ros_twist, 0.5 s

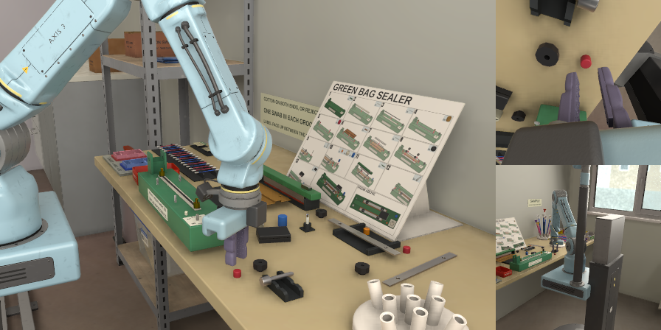R 419 -291 42, -1 1 -100, -87 -50 0, 21. Base. Camera 79 -977 417, 44 85 -28, 89 -46 0

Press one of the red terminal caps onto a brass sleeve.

twist: {linear: {x: 0.000, y: -0.003, z: -0.015}, angular: {x: 0.00, y: 0.00, z: 0.00}}
gripper: {position: 0.021}
cmd_vel: {linear: {x: 0.000, y: 0.000}, angular: {z: 0.000}}
